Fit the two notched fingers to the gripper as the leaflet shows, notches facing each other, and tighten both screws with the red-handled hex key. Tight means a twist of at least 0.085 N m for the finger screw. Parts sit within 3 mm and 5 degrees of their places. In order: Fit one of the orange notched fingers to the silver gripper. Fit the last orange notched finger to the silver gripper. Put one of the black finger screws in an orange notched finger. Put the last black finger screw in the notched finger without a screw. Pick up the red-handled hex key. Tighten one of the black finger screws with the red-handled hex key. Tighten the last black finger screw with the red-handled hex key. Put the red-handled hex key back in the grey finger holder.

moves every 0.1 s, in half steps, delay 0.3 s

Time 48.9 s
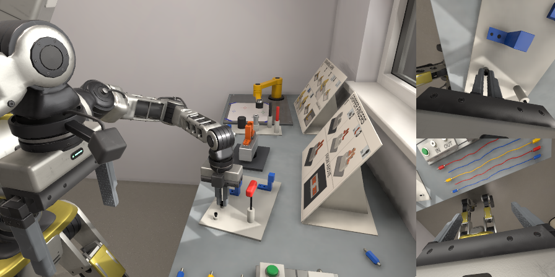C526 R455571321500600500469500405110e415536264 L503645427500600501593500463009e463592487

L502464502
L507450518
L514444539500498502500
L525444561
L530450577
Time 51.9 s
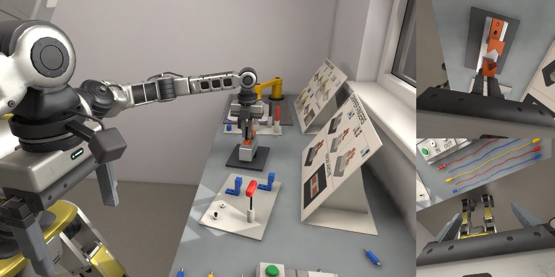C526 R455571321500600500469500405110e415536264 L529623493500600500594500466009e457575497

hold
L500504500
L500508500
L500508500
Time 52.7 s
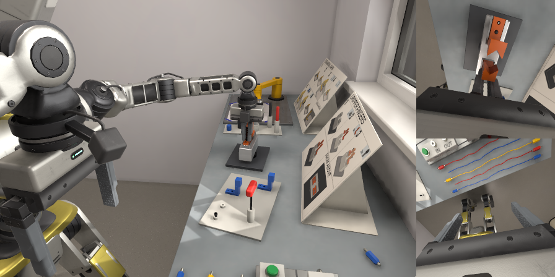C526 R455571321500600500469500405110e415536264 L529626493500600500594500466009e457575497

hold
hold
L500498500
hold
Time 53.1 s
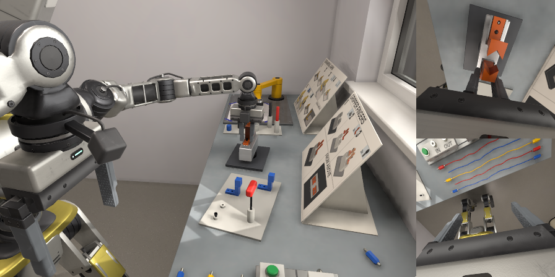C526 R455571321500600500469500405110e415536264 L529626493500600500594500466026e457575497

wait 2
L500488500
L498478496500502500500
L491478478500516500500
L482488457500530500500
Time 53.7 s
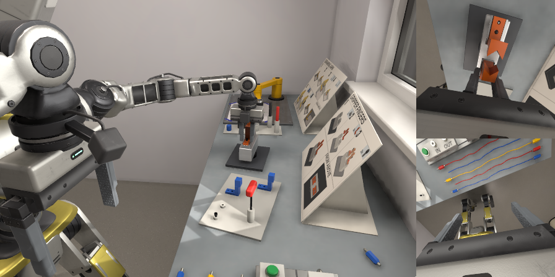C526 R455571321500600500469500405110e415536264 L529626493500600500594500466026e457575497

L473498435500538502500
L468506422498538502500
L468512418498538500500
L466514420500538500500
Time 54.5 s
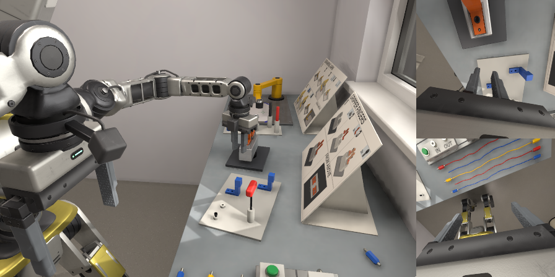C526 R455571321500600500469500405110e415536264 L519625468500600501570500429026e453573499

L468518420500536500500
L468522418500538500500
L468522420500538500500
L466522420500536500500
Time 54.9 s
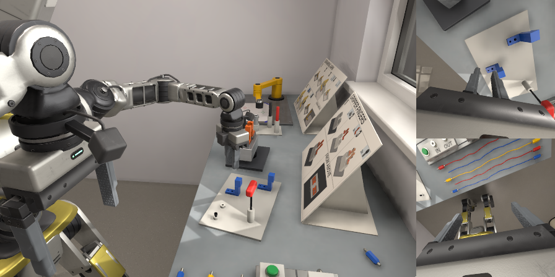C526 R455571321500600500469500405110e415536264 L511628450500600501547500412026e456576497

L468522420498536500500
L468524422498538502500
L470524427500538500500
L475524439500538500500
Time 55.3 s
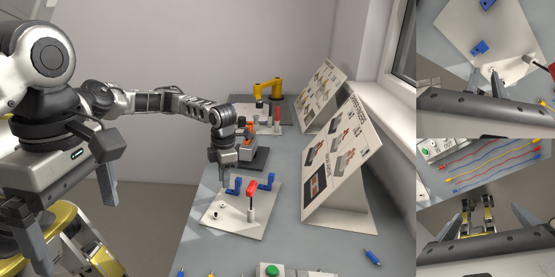C526 R455571321500600500469500405110e415536264 L504633432500600501520500402026e461584491

L482522455500536500500
L488518471500534500500
L493510486500522500500
L498504496
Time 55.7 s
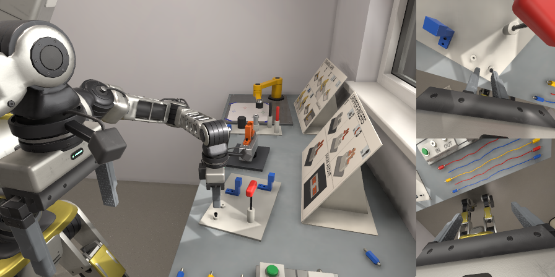C526 R455571321500600500469500405110e415536264 L498638418500600500495500400026e467593483

hold
hold
L500510500
L500522502
L500524500
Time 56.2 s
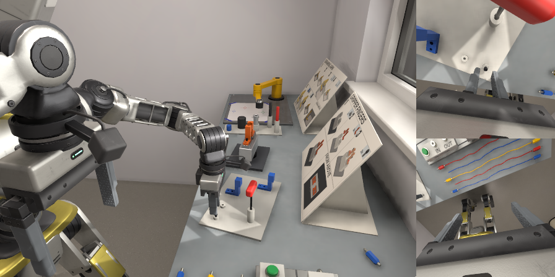C526 R455571321500600500469500405110e415536264 L497640414500600501478501402026e468595480

L500518500
L500510500
L500504500
L500502500
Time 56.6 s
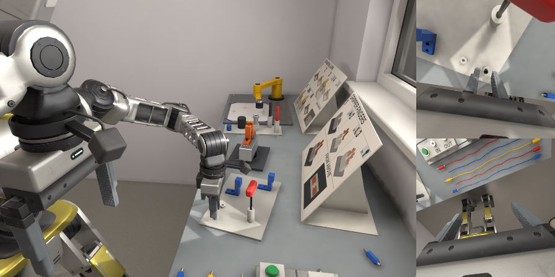C526 R455571321500600500469500405110e415536264 L497644415500600500478501402026e468596480

hold
hold
L500500500498500500474
hold
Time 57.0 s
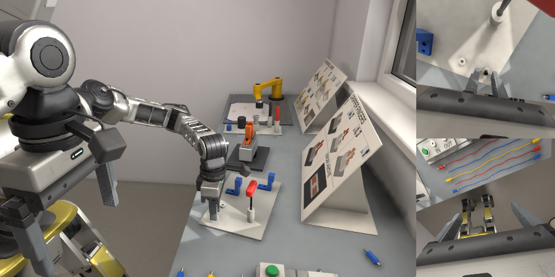C526 R455571321500600500469500405110e415536264 L497645415500600500478500402026e467596480

hold
hold
hold
hold
hold
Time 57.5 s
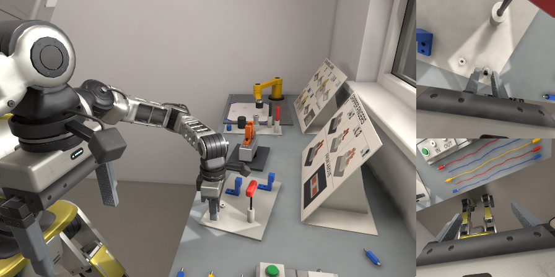C526 R455571321500600500469500405110e415536264 L497645414500600500478500402026e467596480

hold
L500482500
L502464504500502500500
L509448522500516500500
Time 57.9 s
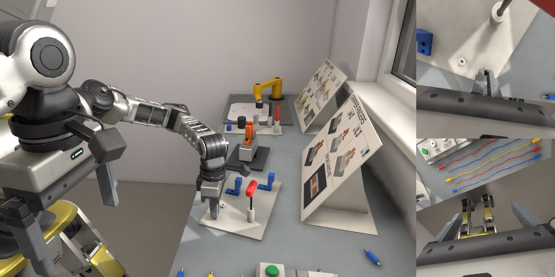C526 R455571321500600500469500405110e415536264 L497645414500600500478500402009e467596480

L516440543502530500500
L525438563500536500500
L530440577500536502500
L535442586500536502500
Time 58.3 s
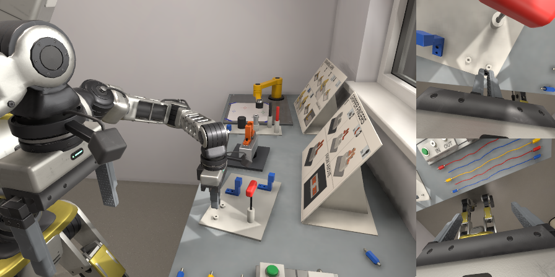C526 R455571321500600500469500405110e415536264 L498637418501600500470500405009e468593482

L535446588500538500500
L537450590500538500500
L537452590502538500500
L537454592502536500500
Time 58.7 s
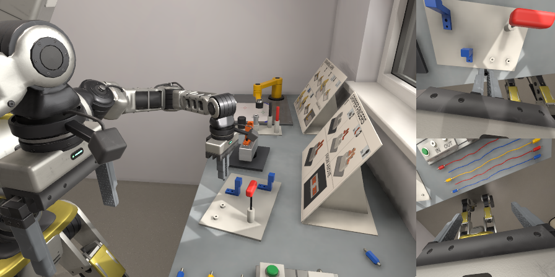C526 R455571321500600500469500405110e415536264 L504625433500600499448499414009e463582491

L537458594500536500500
L537460594500538498500
L537462594502538498500
L539464596502538500500
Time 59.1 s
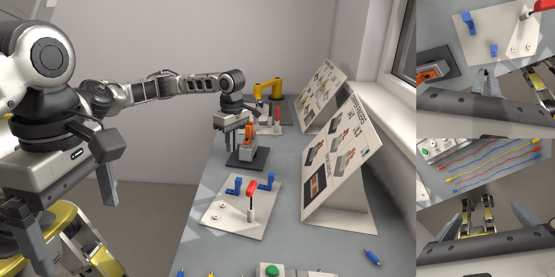C526 R455571321500600500469500405110e415536264 L512614453499600500426499432009e457572497

L539468596502538500500
L541474598502538498500
L543478598502538498500
L543486600502536500500
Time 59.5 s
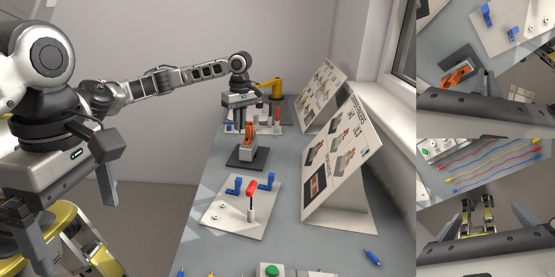C526 R455571321500600500469500405110e415536264 L521605477499600499409499459009e455569498

L541498598502536500500
L539518590502536500500
L536536582504536498500
L525558557504536498500
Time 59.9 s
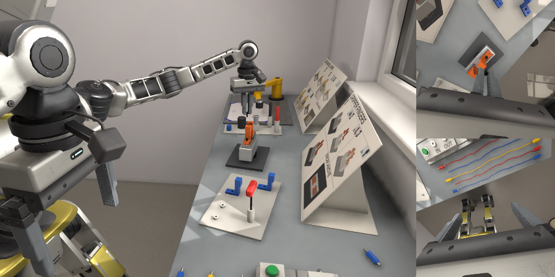C526 R455571321500600500469500405110e415536264 L530600498500600498401499486009e462570494

L514572529504536500500
L507566510504538500500
L502548496502538500500
L500526494500524498500
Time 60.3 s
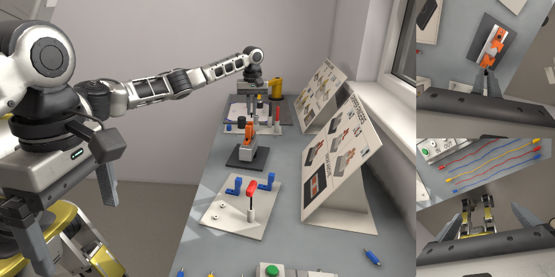C526 R455571321500600500469500405110e415536264 L536610513500600499401500513009e471569487

L500510496
L500502498500502500500
hold
hold
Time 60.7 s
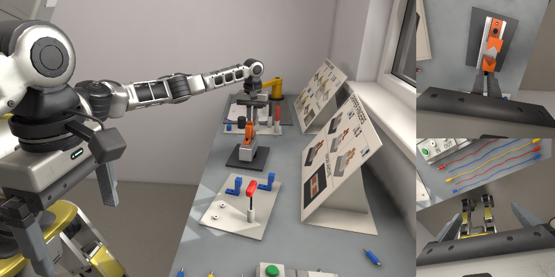C526 R455571321500600500469500405110e415536264 L536619513500600500406500534009e470573488

L500510500
L498518498
L500518498
L500514500
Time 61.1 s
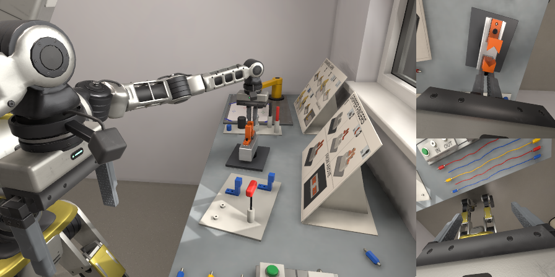C526 R455571321500600500469500405110e415536264 L536619513500600500406500535009e469573488

L500512498
L500512500
hold
L500502500
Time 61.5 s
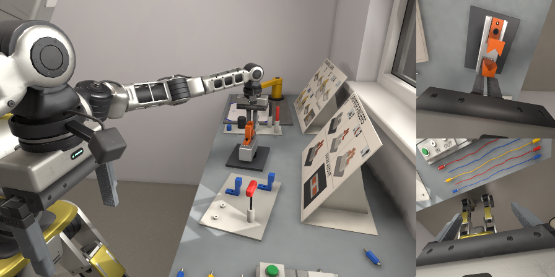C526 R455571321500600500469500405110e415536264 L536623513500600500406500535009e469575488

hold
hold
L500504500
L500508500
L500508500
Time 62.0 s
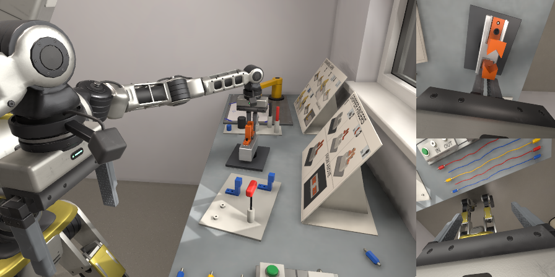C526 R455571321500600500469500405110e415536264 L536624513500600500406500535009e469575488

L500508500
hold
hold
hold
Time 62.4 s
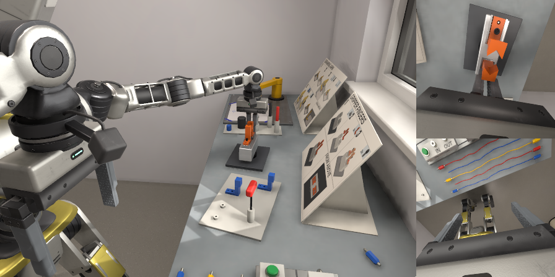C526 R455571321500600500469500405110e415536264 L536626513500600500406500534009e469576488

L500502500500500500517
hold
hold
hold
hold
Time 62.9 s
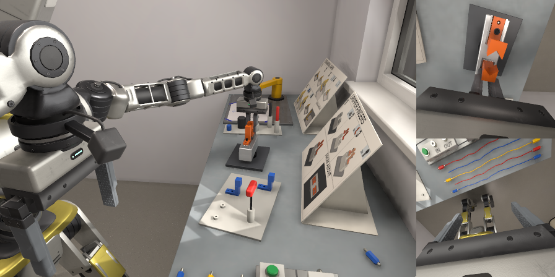C526 R455571321500600500469500405110e415536264 L536626513500600500406500535025e469576488

hold
L500490500500500500514
L500474502
L502454504
L504438504
L501422488500502500500
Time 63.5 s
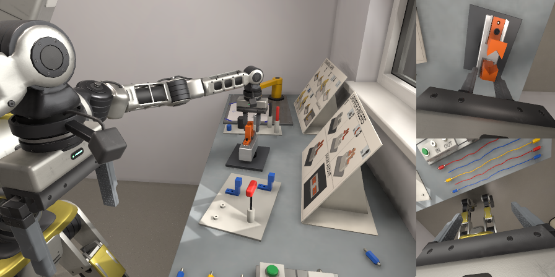C526 R455571321500600500469500405110e415536264 L536625513500600500406500535040e469576488

L500412468e500470504
L495422444
L490442420500502500500
L487464407
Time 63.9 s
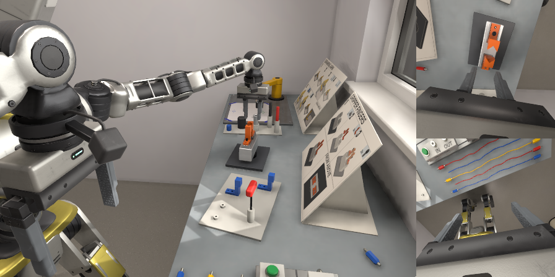C526 R455571321500600500469500405110e415536264 L537610511500600500406500535040e470571487

L487480401
L485492397e496506504
L484500395498502502500e498500502
L484506395e502500498
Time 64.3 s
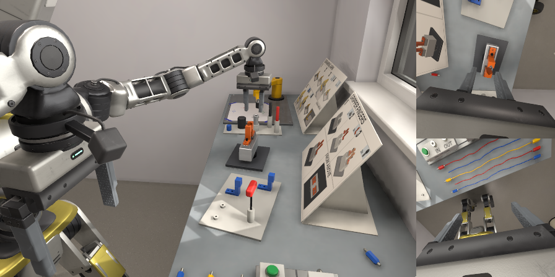C526 R455571321500600500469500405110e415536264 L535598494501600501407500536040e468569490

L484512395498502500500e508502494
L484516395e515504487
L484518395e517502485
L485522397498502502500e523504479
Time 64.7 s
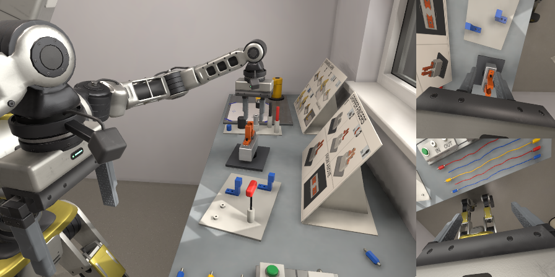C526 R455571321500600500469500405110e415536264 L531598471500600501407500537040e467570490

L485524399e527504475
L483528399498502500500e528506470
L483528399e528514466
L485530401500502500500e534514458
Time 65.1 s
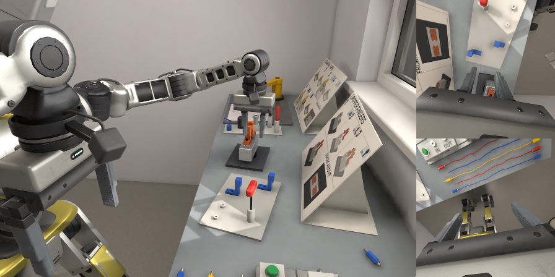C526 R455571321500600500469500405110e415536264 L528601451500600501407500538040e471571487

L485534405e534520454
L485532413e530522454
L488530425498502500500
L491526444
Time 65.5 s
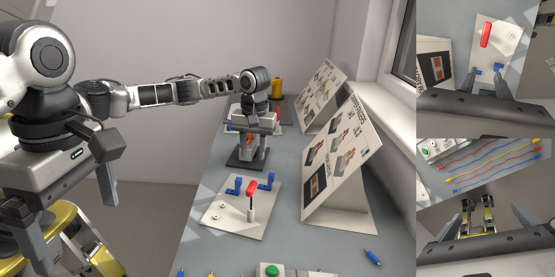C526 R455572321500600500469500405110e415536264 L524609426500600501408500539040e477573479

L494522464500502500500
L497512484
L500506496
L500502500
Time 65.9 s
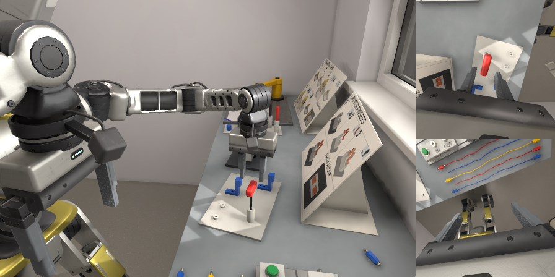C526 R455571321500600500469500405110e415536264 L522614412500600500408500540040e483577470

hold
hold
L500528502
L498556502
L500558502
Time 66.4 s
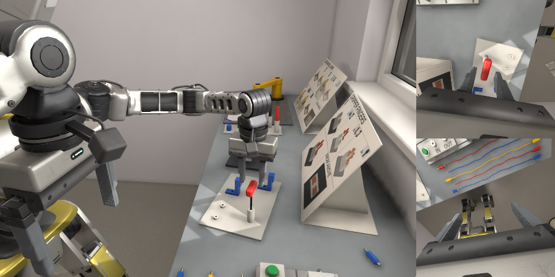C526 R455571321500600500469500405110e415536264 L522616410500600500409500541040e484578469

L500544500
L500526500
L500510500
hold
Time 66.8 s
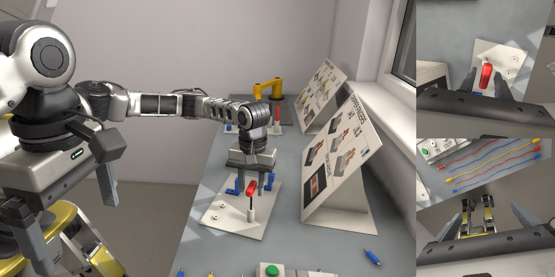C526 R455571321500600500469500405110e415536264 L521625411500600500409500541040e482582470

hold
L500500500500498500460
hold
hold
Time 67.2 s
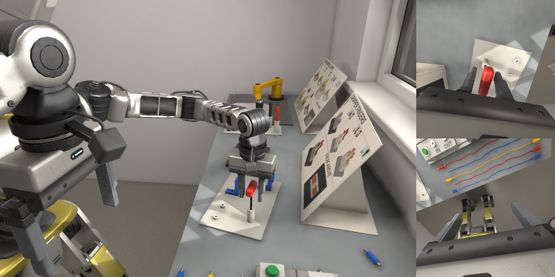C526 R455571321500600500469500405110e415536264 L521628410500600500409500541040e482583470

hold
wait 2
L500478500
L500454500
L500436500
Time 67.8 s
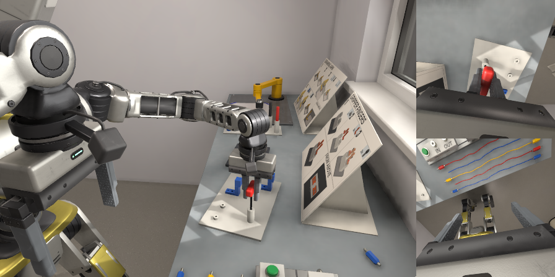C526 R455571321500600500469500405110e415536264 L521628410500600500408500540017e482583470

L500426506500498500500e508458504
L504428530500484500500e499448520
L509438558500470500500
L512448577498462500500
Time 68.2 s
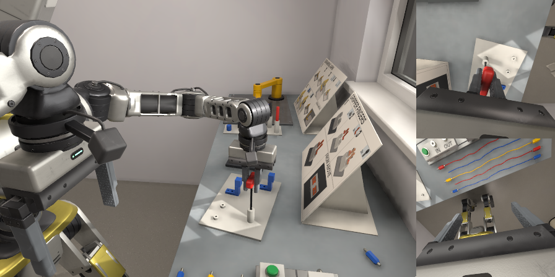C526 R455571321500600500469500405110e415536264 L521622411500600500408500540017e483580469

L515454587500460500500e470472546
L515458591500462500500e470464544
L515460593500462500500
L515462595500462500500
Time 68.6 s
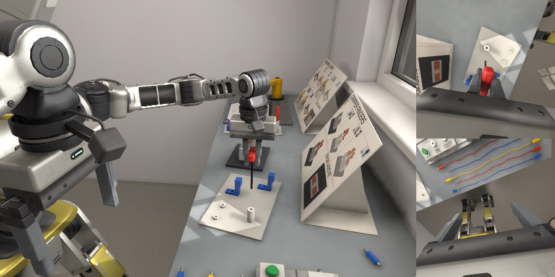C526 R455571321500600500469500405110e415536264 L523606422500600500402500521017e480572476

L515462595500462500500
L515464595502462502500
L517466595502460500500
L515468595500460500500
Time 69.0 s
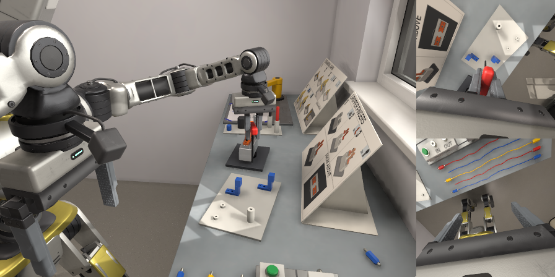C526 R455571321500600500469500405110e415537264 L527597442500600499400500492017e473566485

L515470595500462500500
L515472597502462500500e490478507
L515474597502462500500e494470504
L515476599502462498500e500474500
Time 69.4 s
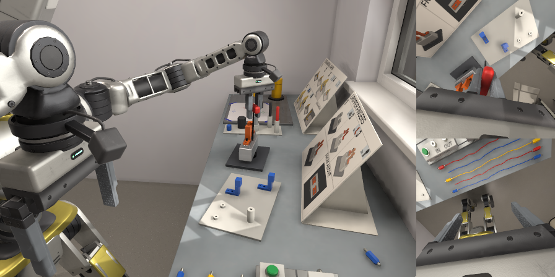C526 R455571321500600500469500405110e415537264 L529590461500600500406500466017e469563489

L515482599502462498500e508480494
L517490599502462500500e511476485
L517500597502462500500e521476477
L513522591502462498500
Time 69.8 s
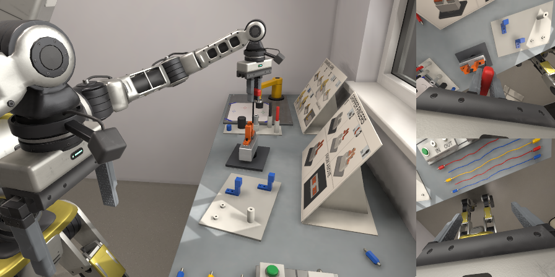C526 R455572321500600500469500405110e415536264 L533583485500600499422499437017e468558490

L510548578502462500500
L505566548502462500500
L501574518502462500500
L500560502502462500500
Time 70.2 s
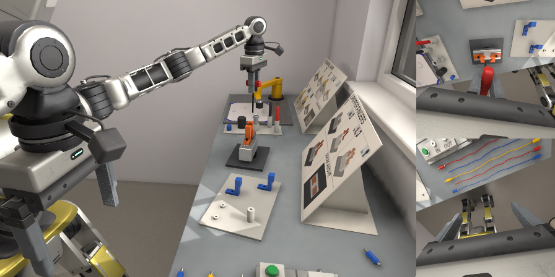C526 R455572321500600500469500405110e415536264 L536584506500600499444499417017e472554486

L500540494500464500500
L500520494500478498500
L500508498
hold
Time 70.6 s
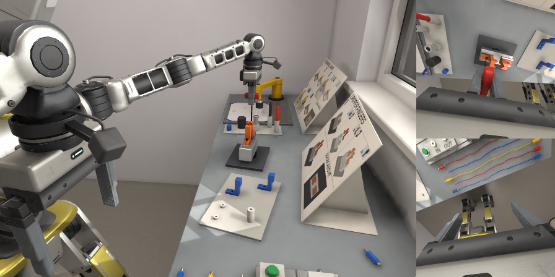C526 R455571322500600500469500405110e415536264 L536598513500600500470500404017e471560487

hold
hold
hold
L500502500500484500500
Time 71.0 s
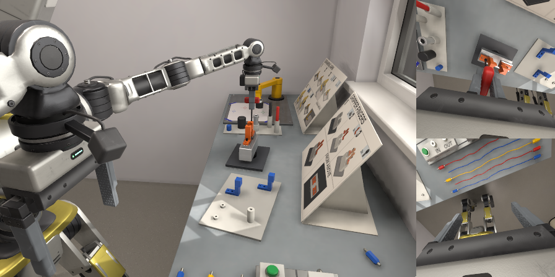C526 R455571321500600500469500405110e415536264 L536601512500600500480500402017e469561489

L500504500500464500500
L500504500500438502500
L500502500500416502500
L500500500500406500500
L498500500500402500500
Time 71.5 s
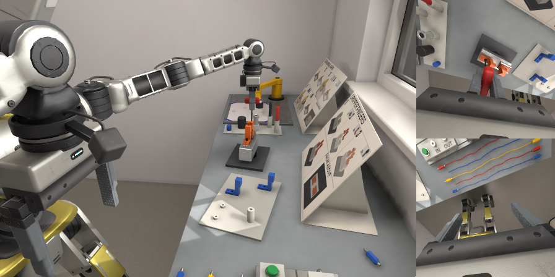C526 R455571321500600500469500405110e415536264 L536602512500600500493500400017e469562489

L498502500500402500500e496498502
L500502500500402500500
L500502500500402500500
L500502500500402500500
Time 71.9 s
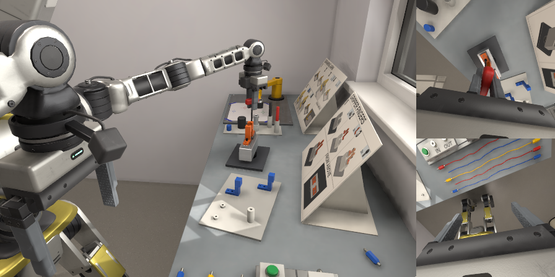C526 R455571321500600500469500405110e415536264 L536602512500600500550500413017e470562488

L500500500500402500500
L500500500500402500500
L500502500500402500500
Re498500500 L500502500500404500500e496498504
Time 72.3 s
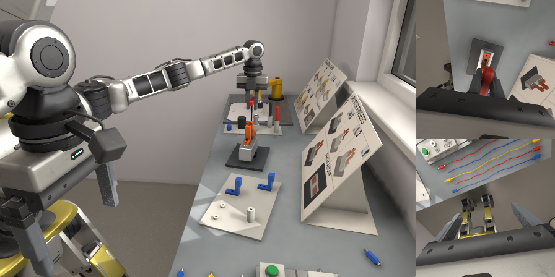C526 R455571321500600500469500405110e415536264 L536603512500600500598500479017e470562489

L500502500500404500500
L500500500500402500500
L500502498500402500500
L500502500502406500500
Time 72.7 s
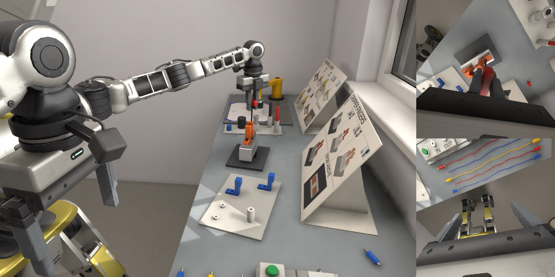C526 R455571321500600500469500405110e415536264 L536603512500600500586500551017e469563489

L500506502500428500500
L500510500500460500500
L500508498500522500500
L500502500500578500500
